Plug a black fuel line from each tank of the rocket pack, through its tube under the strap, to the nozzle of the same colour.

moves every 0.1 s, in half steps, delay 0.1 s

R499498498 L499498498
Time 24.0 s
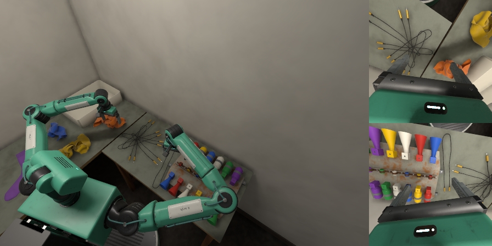C549 R491733383500600500404500528110e545692307 L381734448499600499404500529110e293692421

B500497496
B499488484
L501498497 B497476468
B495465454
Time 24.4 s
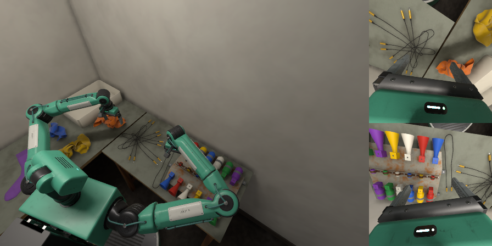C549 R495733379501600500405501531110e547692304 L387734448500600499405500531110e297692422

B494456442
B493450433
B492447429
B491446427
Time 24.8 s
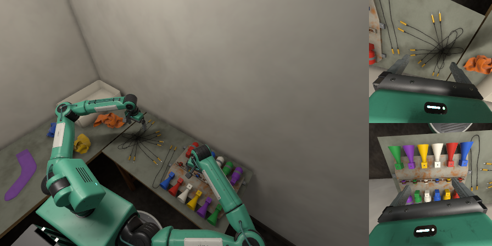C549 R527734348500600500412500548110e562692269 L432734435499600499412500548110e334692427

B492449430
B493455438
B495462448
B496471461
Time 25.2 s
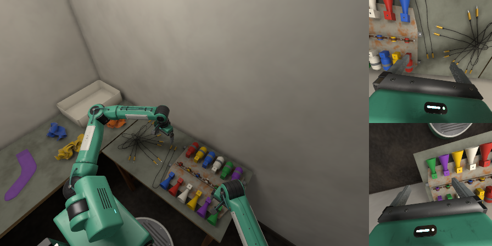C549 R553734309500600500423500564110e572692224 L477734413499600500423499564110e381692424

B498483477
hold
hold
hold
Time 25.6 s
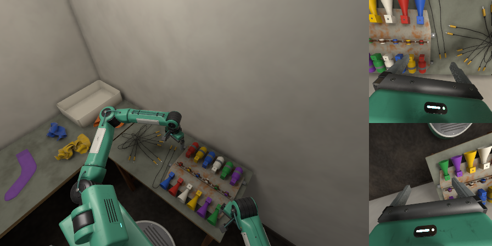C549 R559733298500600500427500568110e574692207 L489734405499600500427499568110e398692420

hold
hold
hold
hold
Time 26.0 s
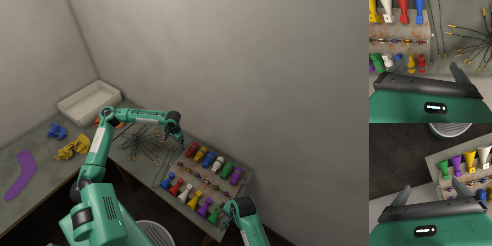C549 R559734298500600500427500568110e573692207 L489734405499600500427500568110e398692420

hold
R497496499 L497496499
R497484499e502486503 L497484499e503488501
R499468498e502468503 L499468498e503470501
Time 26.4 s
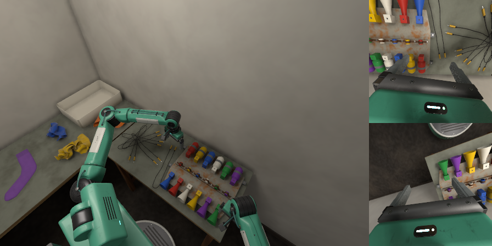C549 R559733298500600500427500568110e573692207 L488734406499600500427500568110e398692420

R497454499e500454504 L497454499e503456501
R497444499e500452504 L496446498e504452500
R497442499e500452504 L497444499e504454500
R497448499e500454504 L497448499e504456500
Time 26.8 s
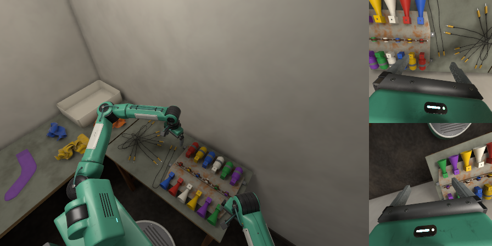C549 R559723298500600500427500568110e573684207 L488723406499600500427500568110e398683420

R497458499e500458504 L497456499e504460500
R497462499e502462503 L497462499e503464501
R497470499e501464502 L499472498e503466501
Re502480503
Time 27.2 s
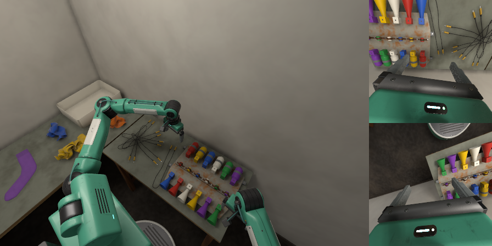C549 R559714298500600500427500568110e573675207 L488714406499600500427500568110e398674420

L497498499
hold
hold
hold
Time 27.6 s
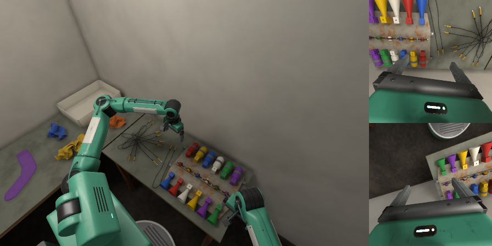C549 R559714298500600500427500568110e574672207 L488714406499600500427500568110e398672420

L495514503500522500460
L491534508500544500460
L489552513500564500460
L489558516499576498460
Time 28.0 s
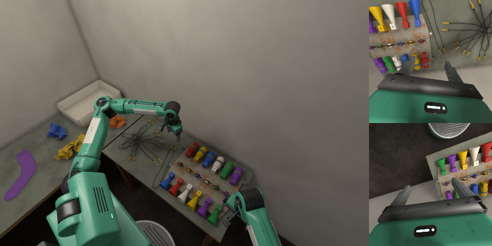C549 R559714298500600500427500568110e574672207 L488719407499600500443500582067e397674421

L487562517499582498465e488538507
L486564515500584500500e485536507
L486564515500584500500e487534506
L488564514500584500500
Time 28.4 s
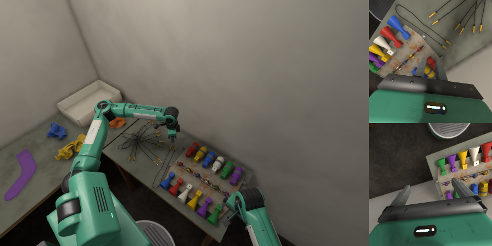C549 R559713298500600500427500568110e574672207 L485733410499600499499501600025e394682423

L489566516502584499500
L487564517499584498500
L487564517499584498500e489530502
L489564516499584498500e489528502
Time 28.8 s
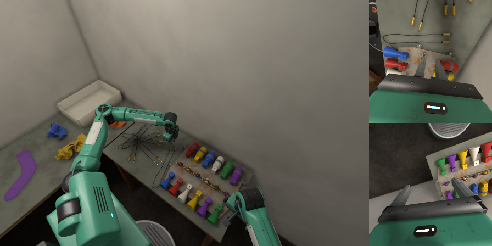C549 R559714298500600500427500568110e574672207 L483747414499600499557502582025e391690424

L489564516502584499500e494532501
L489564516502584499500e496528500
L493568519502586499500e500526500
L498564520499584498500
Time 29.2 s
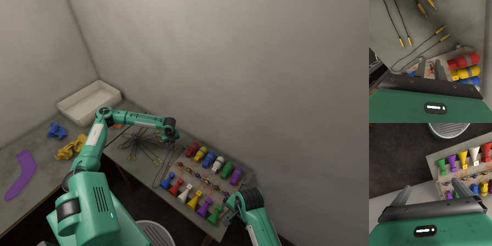C549 R559714298500600500427500568110e574672207 L481761418499600499594501534025e389696424

R499498498 L502564522499584498500
L507562524501580497500
L513572529502558499500
L518580534502534499500e533532496
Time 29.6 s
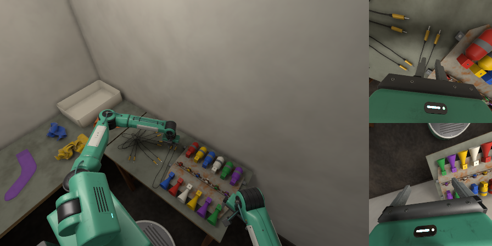C549 R559713298500600500427500568110e573672207 L482775423500600498597500476025e390702424

L518570529
L513548522500504500500
L506524510
hold
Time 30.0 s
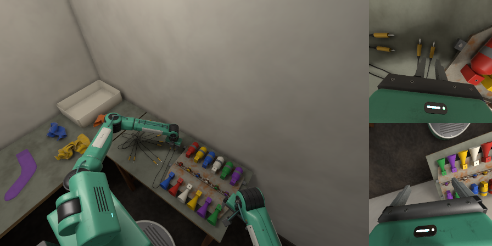C549 R559714298500600500427500568110e574672207 L486789429499600498594500467025e396708423

hold
hold
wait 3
L499496498
hold
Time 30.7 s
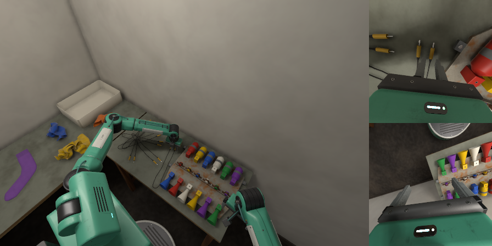C549 R559714298500600500427500568110e573672207 L486789429499600498594500467025e397709423

hold
hold
L499512498503500498497
L501526497505500497490
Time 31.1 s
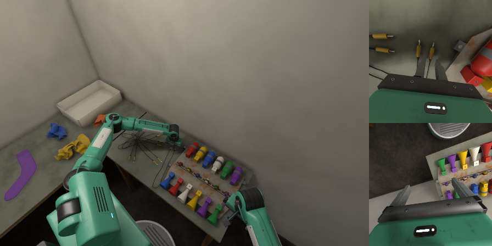C549 R559714298500600500427500568110e573672207 L486789429499600499594500467024e397709423

L502522496
L506508499
L503504498
L501508497
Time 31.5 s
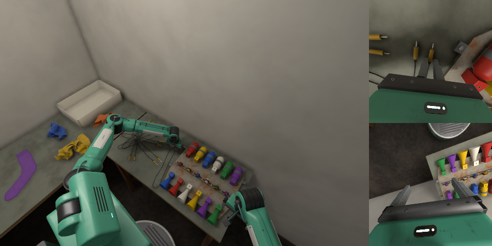C549 R559714298500600500427500568110e573672207 L487793428500600501594500467015e398711422

L499506498
hold
L498500501500500500485
hold
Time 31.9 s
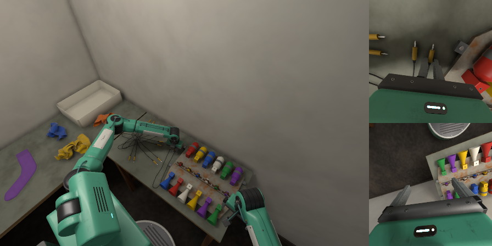C549 R559714298500600500427500568110e573672207 L487794428500600501594500467015e398711422

hold
hold
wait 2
R487510524498524504460 L497476499515500493500
R476524549495550508460 L498450501534500487500
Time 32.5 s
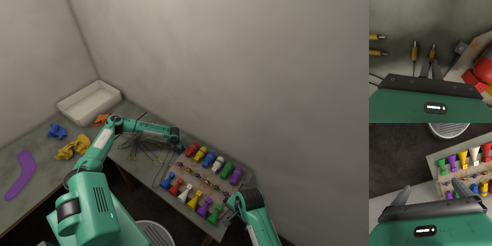C549 R559714298500600500428500569110e574672207 L487794428501600502594500467010e398711422

R468532566492566510460e514476578 L499428503553504480500
R465534570490574511460e511476584 L498414501564512475500
R465536573487576510463e510480590 L498396497554522474500
R465538573487576510500e506486592 L497384495533530480500
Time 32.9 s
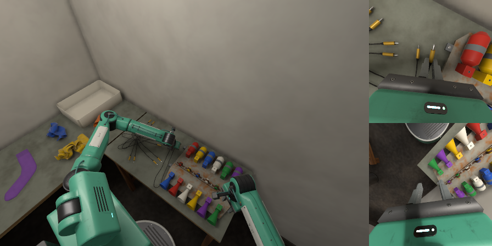C549 R552721313491600495469502595033e576668221 L487778428517591539592499461010e391704423

R464536576486576508500e504488591 L495376496508536490500
R464536576484576508500e500492593 L491370494493540497500
R465536573481576507500e496494594 L486366492487540498500
R466536572480576505500e491498594 L484368489482540501500
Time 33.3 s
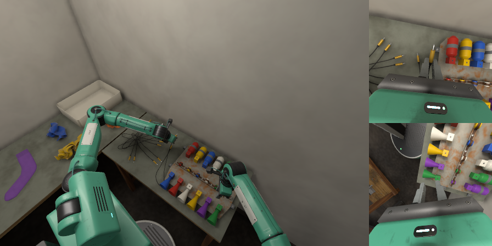C549 R545729329481598491524514596027e577665241 L486752428534587536578496438010e378694423

R467536573477574505500e487500594 L483370484472542512500
R466536575477574505500e482504595 L484382470462544523500
R467536573474574504500e480508591 L493444439458548530500
R466538572472572503500e476510592 L502516410458550535500
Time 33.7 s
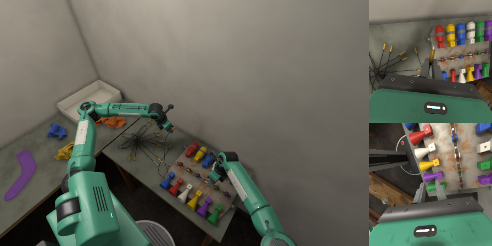C549 R538737345472595487569530566027e574664260 L483727423532595506557486419010e372683421

R467538573471572501500 L510576408462550537500
R467536573469570500500 L512604420467548534500
R466534572468570501500 L514614426473542528500e592546505
R466534572465570500500 L515612428480532521500
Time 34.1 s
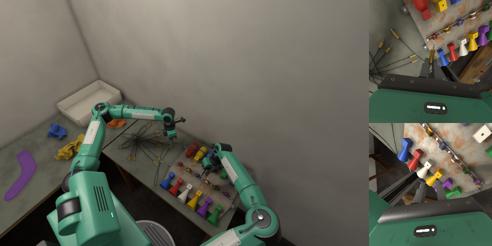C549 R531746361463591482590540515027e568667280 L485743405503596473530473408010e388687423

R466534572464568498500 L519606430491518512500
R465536573464564498500 L518602433498500504500
R466538572468554498500 L513584448500464500500e511538498
R466538575476540498500 L506564459499432498500e478524502
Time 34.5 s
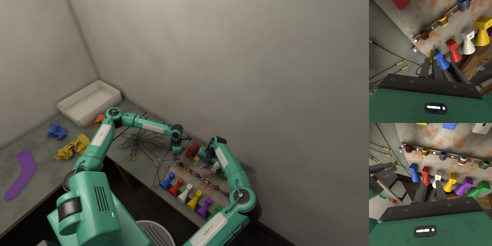C549 R524754377454586479585536461027e559673298 L488766391493594467526470408010e401698423

R466540579487522498500 L501552467499416498500
R464542580e426566582 L499550471499416498500
R465546577e416568581 L502538476499432498500
R461554568 L500528481500450500500
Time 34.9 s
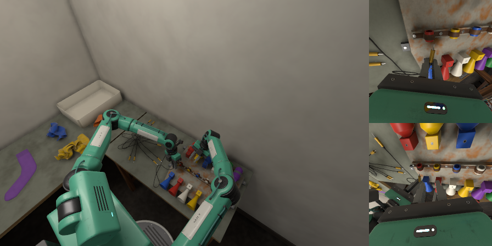C549 R516763394451584478578531446027e545685314 L489778385513594468571469437010e395703423

R457566549 L500514488500474500500
R455572530e438586537
R461566509
R472550496 L501498497
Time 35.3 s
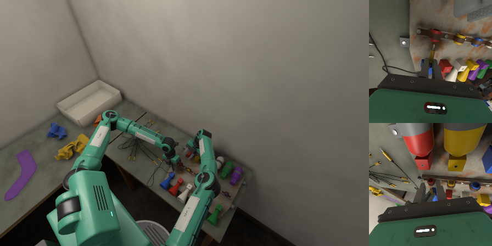C549 R507777404451584478579531446027e530700326 L489781383518594471581469450010e393704423

R486526492
R494508494500500500500
hold
hold
